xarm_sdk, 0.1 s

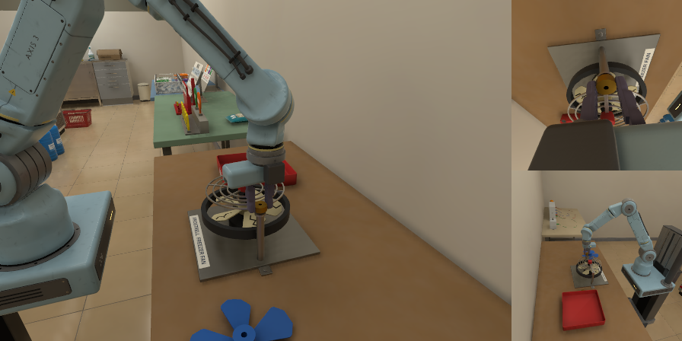R 521 -166 142, 0 1 -100, -100 -10 0, 25. Base. Camera 356 -621 429, 28 87 -41, 95 -31 -2
arm.set_servo_cartesian([520.7, -165.7, 141.9, -179.9, 0.3, -84.4])
arm.set_gripper_position(294)
base.move(0.0, 0.0, 0.0)

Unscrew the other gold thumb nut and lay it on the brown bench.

arm.set_servo_cartesian([518.0, -159.1, 141.9, -179.4, -0.1, -54.9])
arm.set_gripper_position(190)
base.move(0.0, -0.1, 0.0)
